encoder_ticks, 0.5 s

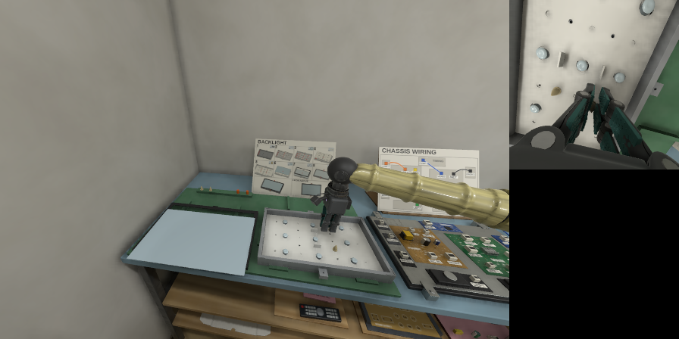R joints 110 73 78 126 -81 -93 -21, 567 -348 66, -1 0 -100, 96 -28 -1, 11. Torso joints 486. Base. Head -8 27. Camera 142 -13 544, 88 -12 -46, -13 -99 0
3297,2875,2940,3482,1128,991,1809,11,486,0,0,2048,1960,2359

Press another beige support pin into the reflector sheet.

3295,2875,2937,3483,1124,995,1809,6,486,0,0,2048,1961,2359
